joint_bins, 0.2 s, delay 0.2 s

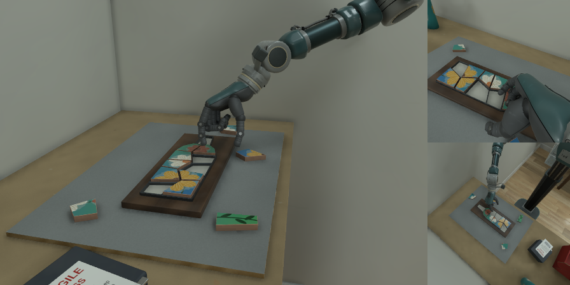R joints 9 62 -42 102 58 -28 33, 454 -216 73, -7 42 -91, 100 8 -4, 40, tips 15 9 124, 15 84 126, 6 44 74, -10 40 66, -21 39 60. Torso joints 800. Base. Camera 276 502 354, 24 -90 -36, -97 -26 0

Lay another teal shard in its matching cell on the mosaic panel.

85 91 177 142 69 108 177 107 128 128 128 128 128 128 128 128 128 128 128 128 128 128 128 128 128 128 128
